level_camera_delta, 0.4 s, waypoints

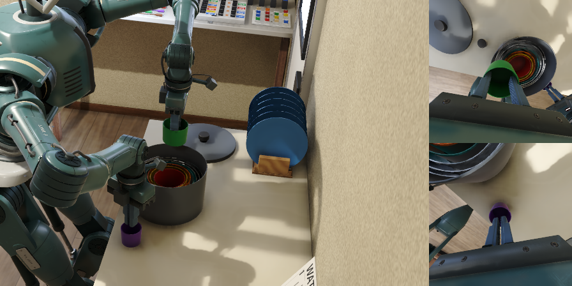R -122 1009 1132, 0 100 0, 82 0 -57, 5. L -32 879 1360, -1 100 1, -8 1 -100, 39. Base. Camera 1081, 5 56 83, 100 -8 0

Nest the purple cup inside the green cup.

R500500500500500500503 L494521435499500500504 B500500500
